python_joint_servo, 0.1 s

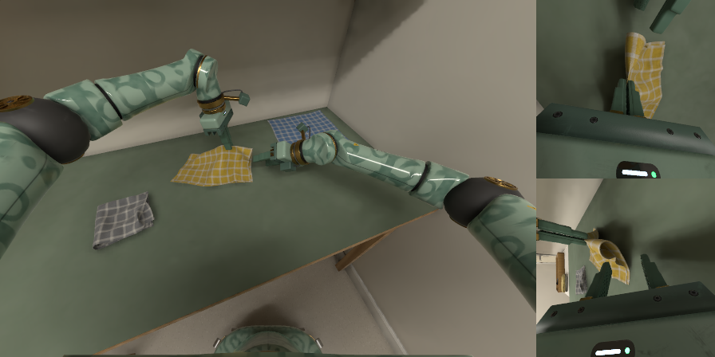R joints 78 30 -79 89 -106 37 26, 606 16 849, 33 77 -54, 37 -63 -68, 49. L joints 103 19 -92 59 -113 102 88, 638 125 888, -4 -15 -99, -99 16 1, 2. Torso joints 225. Base. Head 0 50. Camera 194 0 1254, 64 0 -77, 0 -100 0
right.servo_j([1.354, 0.523, -1.373, 1.558, -1.858, 0.646, 0.459])
right.gripper.move(0.049)
left.servo_j([1.798, 0.338, -1.598, 1.031, -1.975, 1.785, 1.538])
left.gripper.move(0.002)
torso.move(0.225)
base.move(0.000, 0.000, 0.000)
head.move(0.000, 0.874)

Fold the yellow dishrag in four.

right.servo_j([1.356, 0.509, -1.377, 1.555, -1.879, 0.645, 0.484])
left.servo_j([1.798, 0.338, -1.598, 1.032, -1.975, 1.785, 1.539])
left.gripper.move(0.000)
